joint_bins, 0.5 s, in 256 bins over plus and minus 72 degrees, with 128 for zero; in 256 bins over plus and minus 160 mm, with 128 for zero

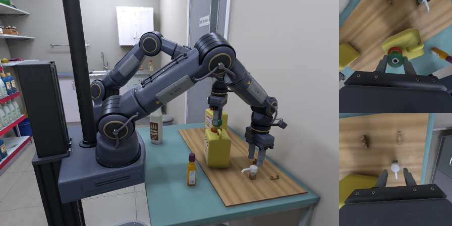R joints 15 48 8 77 -32 55 19, 562 -304 97, 0 0 -100, -19 -98 0, 44. L joints -49 63 -27 62 7 69 157, 515 -105 196, 0 0 -100, -80 -60 0, 43. Torso joints 580. Base. Camera -13 -802 522, 37 87 -32, 92 -39 0

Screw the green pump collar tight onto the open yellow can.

128 128 128 128 128 128 128 102 128 129 128 129 128 126 128 84 128 128 128 128
